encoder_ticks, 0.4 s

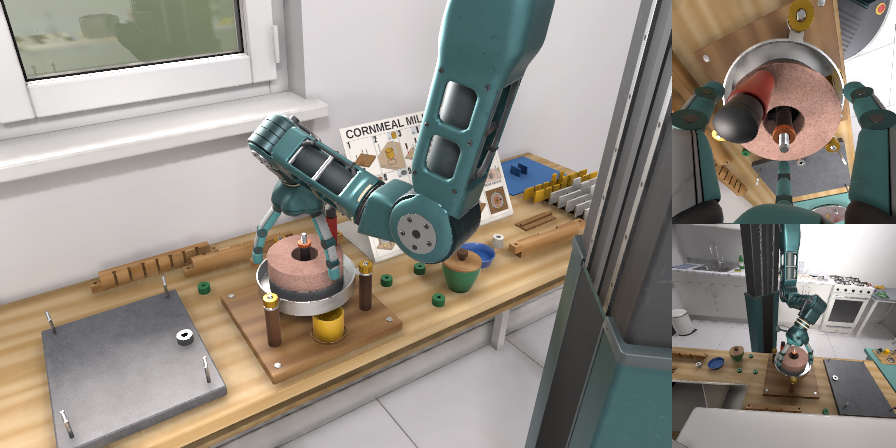R joints 27 3 104 -38 -93 -114, 342 -212 128, -1 1 -100, 19 98 0, 148, tips 0 -82 153, 71 41 153, -71 41 153. Torso joints 820. Base. Camera 140 552 633, 16 -85 -50, -98 -18 -2
2359,2080,3236,1615,985,755,148,0,-82,153,71,41,153,-71,41,153,820,0,0,2048

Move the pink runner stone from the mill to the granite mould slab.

2359,2074,3207,1616,1016,780,142,0,-78,153,68,39,153,-68,40,153,820,0,0,2048
